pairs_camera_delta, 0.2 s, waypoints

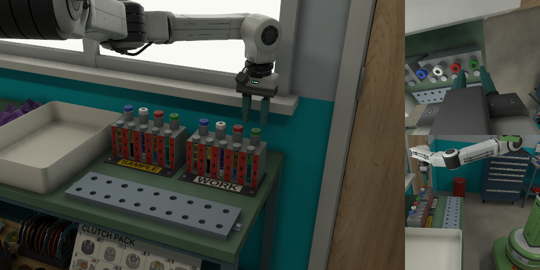R 134 -41 1140, -2 90 44, 93 18 -33, 35. Base. Camera 1434, 2 -90 -44

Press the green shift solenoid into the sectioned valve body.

position x=-28 y=-22 z=-27 grip=+37 | base forward=+0 left=+0 turn_left=+0.0
